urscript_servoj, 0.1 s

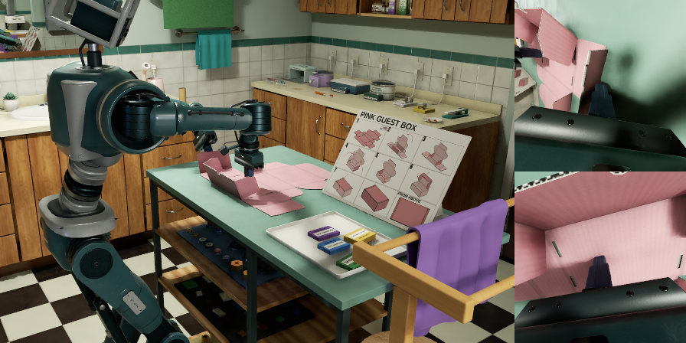R joints 85 14 -105 77 -92 73 -114, 498 -33 15, 1 0 -100, 3 100 0, 0. L joints 74 53 -93 78 -54 61 -172, 502 220 30, -2 -65 -76, 1 76 -65, 0. Torso joints 414. Base. Camera -438 -1459 641, 53 78 -32, 83 -56 0
servoj([1.4866, 0.2369, -1.8299, 1.3476, -1.6026, 1.2788, -1.9866]) # right
rq_move(255) # right
servoj([1.2876, 0.9239, -1.6260, 1.3663, -0.9458, 1.0618, -2.9998]) # left
rq_move(255) # left
set_torso([0.414])
set_base([0.000, 0.000, 0.0000])

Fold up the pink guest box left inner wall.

servoj([1.4737, 0.2337, -1.8362, 1.3407, -1.6089, 1.2655, -1.9869]) # right
rq_move(254) # right
servoj([1.2948, 0.9104, -1.6401, 1.3757, -0.9744, 1.0505, -2.9663]) # left
